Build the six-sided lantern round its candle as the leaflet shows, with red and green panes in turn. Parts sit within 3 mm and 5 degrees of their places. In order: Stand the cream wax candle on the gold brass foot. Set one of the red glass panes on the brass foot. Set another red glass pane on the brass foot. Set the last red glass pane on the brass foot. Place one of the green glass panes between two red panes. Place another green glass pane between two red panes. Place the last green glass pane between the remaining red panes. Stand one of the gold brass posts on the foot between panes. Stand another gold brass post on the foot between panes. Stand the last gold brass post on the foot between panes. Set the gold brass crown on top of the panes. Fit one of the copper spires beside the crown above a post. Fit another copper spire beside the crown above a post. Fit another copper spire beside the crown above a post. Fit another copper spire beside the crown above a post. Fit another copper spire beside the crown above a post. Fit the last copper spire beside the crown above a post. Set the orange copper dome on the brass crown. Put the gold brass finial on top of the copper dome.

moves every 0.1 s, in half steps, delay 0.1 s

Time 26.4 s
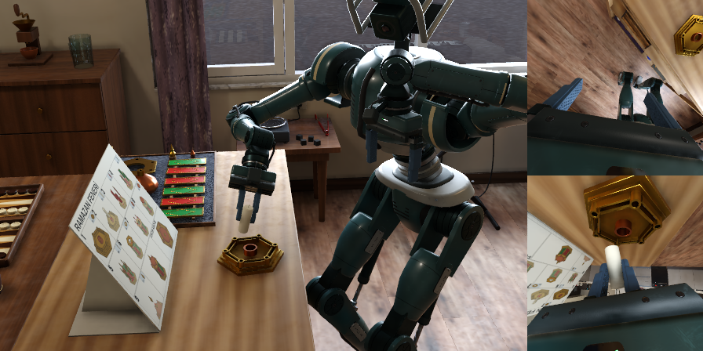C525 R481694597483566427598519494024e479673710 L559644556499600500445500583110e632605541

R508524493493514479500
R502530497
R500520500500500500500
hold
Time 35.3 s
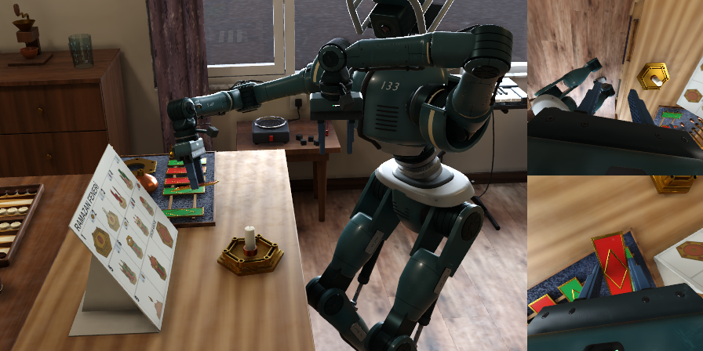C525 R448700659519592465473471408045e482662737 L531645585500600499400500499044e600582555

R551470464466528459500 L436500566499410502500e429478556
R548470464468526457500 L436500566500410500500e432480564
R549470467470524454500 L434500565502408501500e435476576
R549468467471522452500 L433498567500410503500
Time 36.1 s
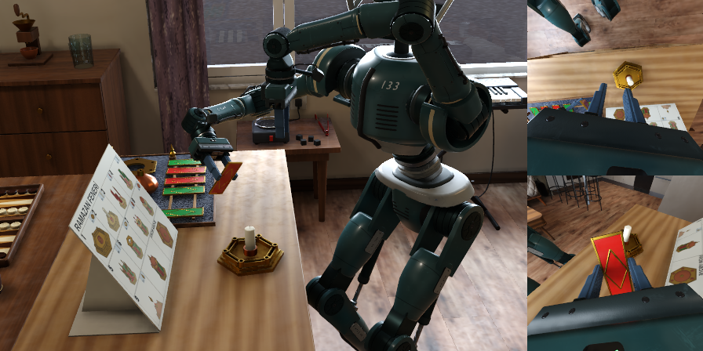C525 R469686644543542420422473444045e492670747 L503645615500600500479500402030e571573587

R554462466475508450500 L425512576499418502500e425546553
R554462466477504454500 L434522568499430502500e431556540
R546468473483502466500 L457532542500454503500e450548519
R534476479490502477500 L480540520502478501500e471534498
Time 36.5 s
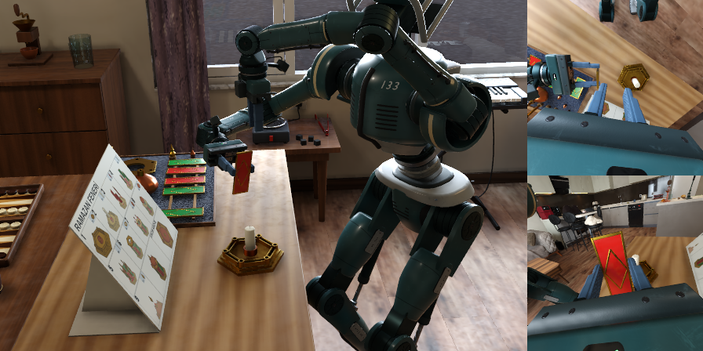C525 R481678636547510413413493452045e497678746 L488648632501600500538499408030e555582600

R520486488494500488500 L494542505502492501500e481526482
L499540502e484524478
L498526499e491514485
Le498504496
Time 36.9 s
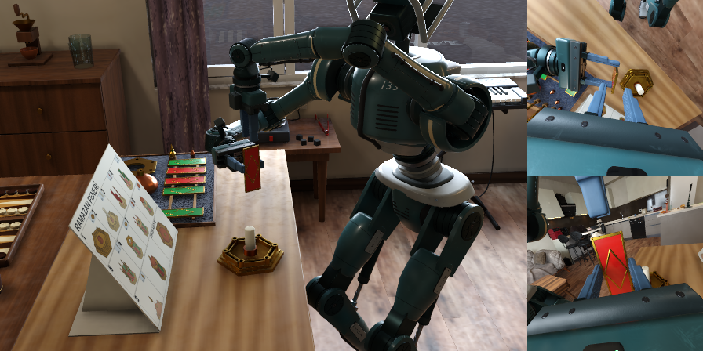C525 R486675633548500412412500452045e499681745 L485656635500600500548500412030e550589597

hold
hold
hold
L502510501
L500524503
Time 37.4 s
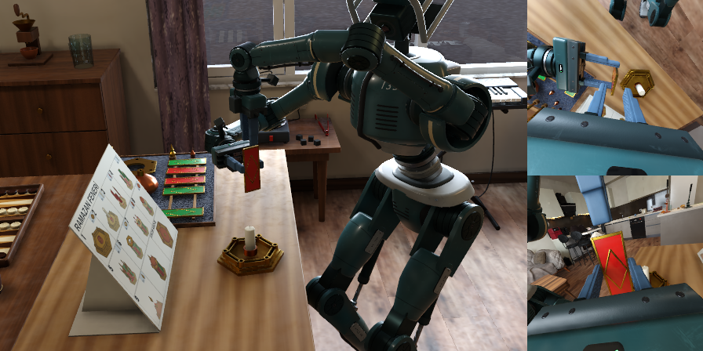C525 R486675633548500412412500452045e499681745 L485657634500600500548500412030e549590597

L500532503
L500534503500500500483
L502530501
L500524500
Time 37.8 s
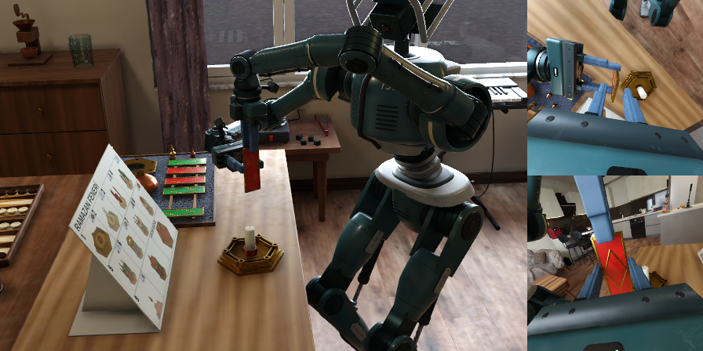C525 R486675633548500412412500452045e499681745 L485663635500600500548500412025e548592597

L500514500
hold
hold
L500498500500500500487
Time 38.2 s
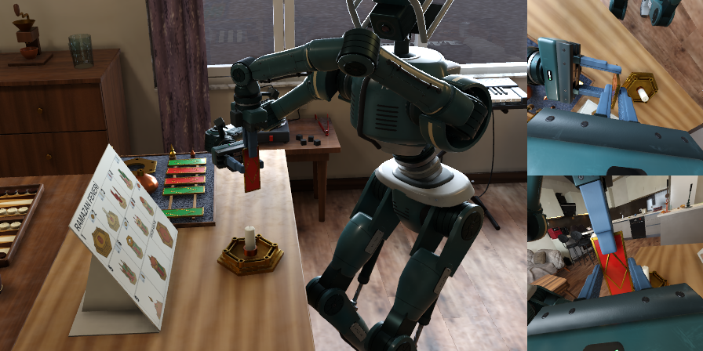C525 R486675633548500412412500452045e499681745 L485667635500600500548500412013e547593597

hold
L500500500
hold
hold
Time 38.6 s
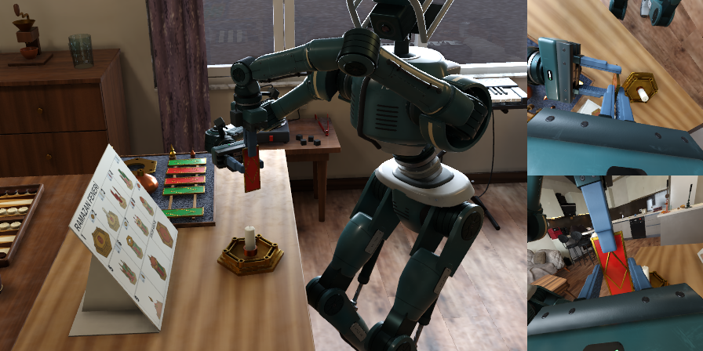C525 R486675633548500412412500452045e499681745 L485667635500600500548500412004e547593597

hold
R500500500500500500511
hold
hold
hold
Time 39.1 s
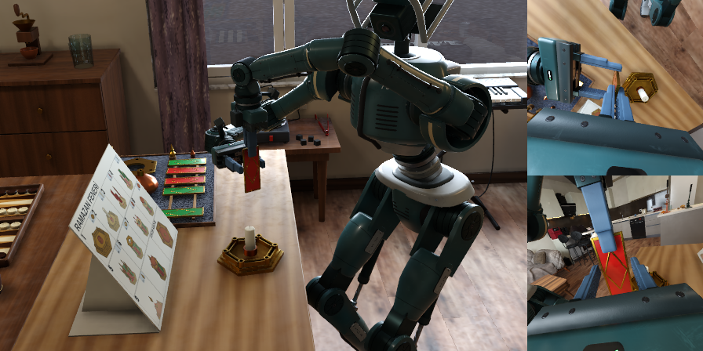C525 R486675633548500412412500452056e499681745 L485667635500600500548500412004e547593597

R495500509 L505500491500502500500
R486500527 L511500476500504500500
R472504549505500506500 L497500455500518500500
R459514569511498519500 L466502433500544500500
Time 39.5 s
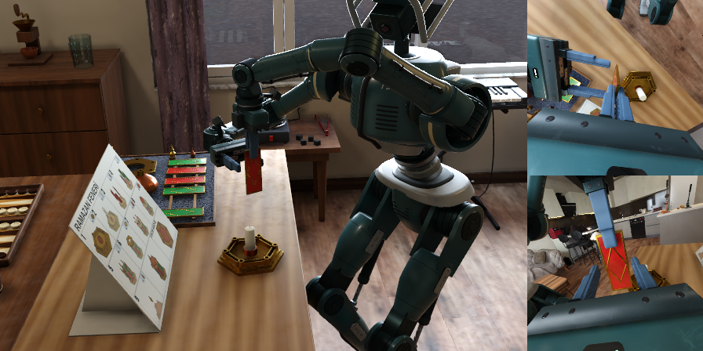C525 R484675637548500412412500452056e499680747 L486667632500600500545500411004e548592594

R448524583517494531500 L440506421500568500500
R442530594521490542500 L430510415500582500500
R441532596524486547500 L433516410500590500500
R443534593528484549500 L448522401500592500500
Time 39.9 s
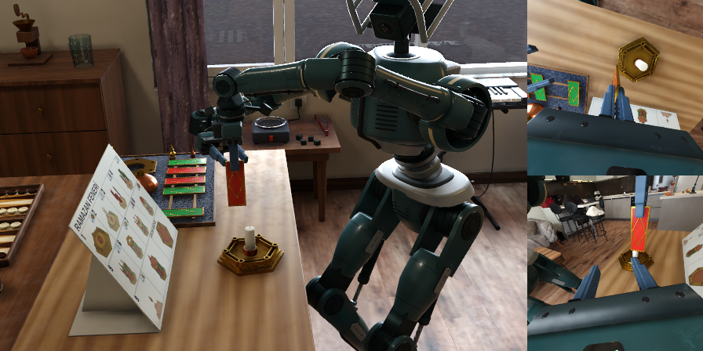C525 R473680656549524416416485447056e498668755 L473668614500600500495500400004e544602588

R445534587528482549500 L467528393500590500500
R448532583529478548500 L483534388499584502500
R449532582530476546500 L498538405499572502500
R447530581530474546500 L511540440500552500500
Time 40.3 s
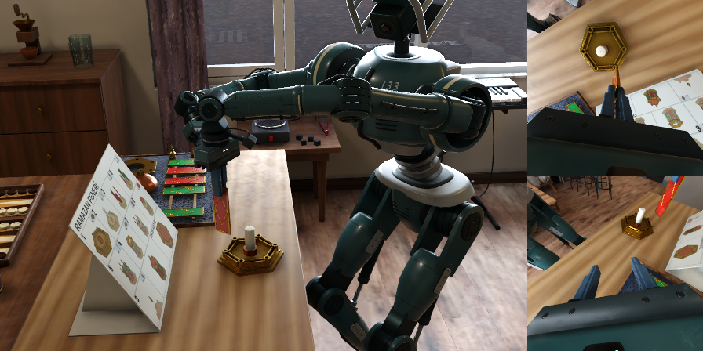C525 R461687675545557431433471432056e496658759 L467675591500600500436500423004e541614582

R449530582530472543500 L520538478500530500500e515502468
R448528583531470542500 L522534502
R445528587533468539500 L515522509500502500500
R444528588533466536500 L508510506
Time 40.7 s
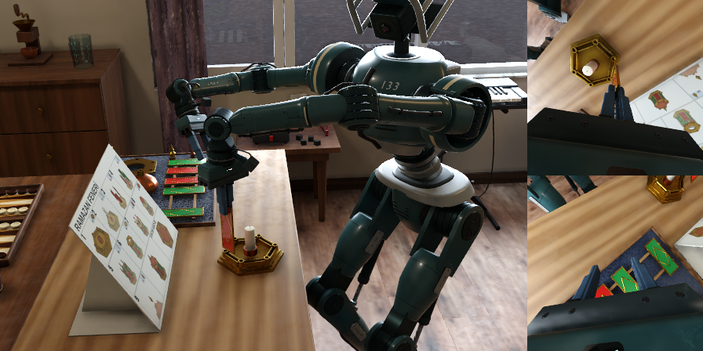C525 R450693693535583456459471413056e494654758 L471683587500600500423500436004e544616574

R442532591534464534500
R437534598535464533500
R442536591533468529500
R451542576528472522500
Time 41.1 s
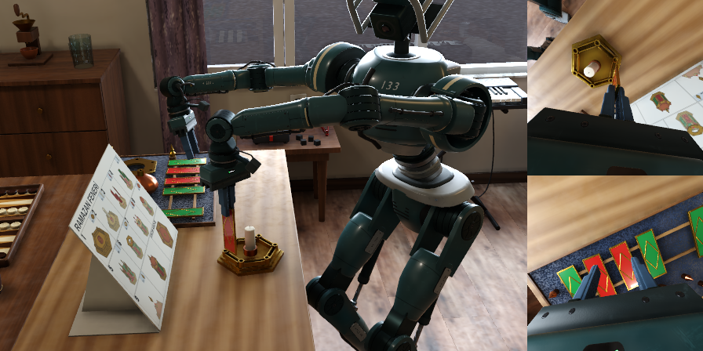C525 R438699713521597486488488401056e492652757 L471684587500600500423500436004e544616574

R465544551520480513500
R483542522511490506500
R495532504
R500514500
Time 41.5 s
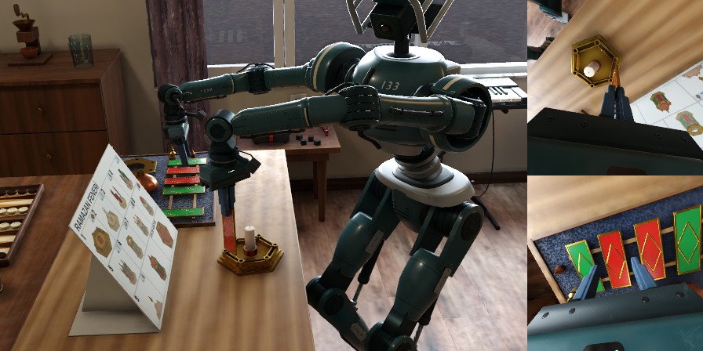C525 R432708722514599500500500400056e492654756 L471684587500600500423500436004e544616574

hold
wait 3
L500502500
L500506500
L498510499
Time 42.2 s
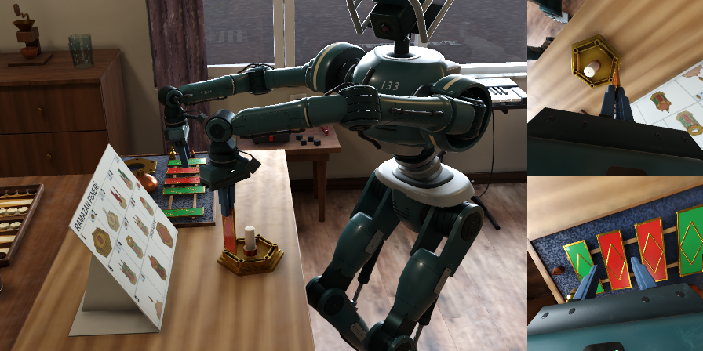C525 R432709722514599500500500400056e492654756 L471684587500600500423500436004e544616574

L497512500
L499512502
L500512500
L503508500
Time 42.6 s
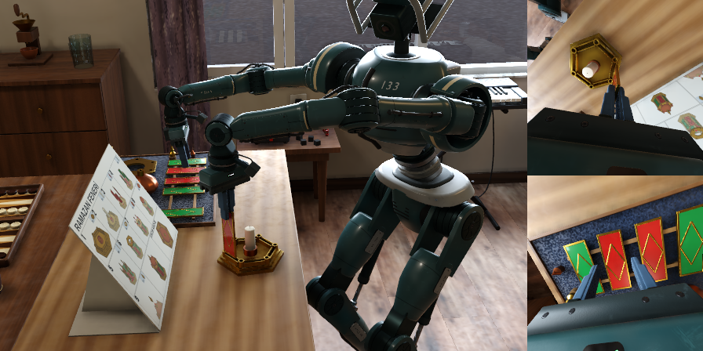C525 R432709722514599500500500400056e492654756 L471686588500600500423500436004e544618574

L503504502
L506502505
L506500505
L505500504
